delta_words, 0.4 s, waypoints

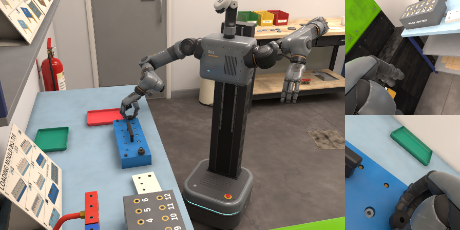R -219 850 1616, 0 100 -1, -97 0 -24, 24, tips 15 26 123, 25 67 124, 6 66 124, -13 42 56. L 504 597 1351, 0 100 0, 39 -1 92, 96, tips 17 13 122, 29 -106 123, 6 -107 125, -18 -107 121. Base. Camera 928, 0 46 89, 100 -1 0

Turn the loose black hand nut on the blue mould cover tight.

R left 1 cw 13 close 15t503513497i500496499m500496498r500501500 L left 1 tipaway 0
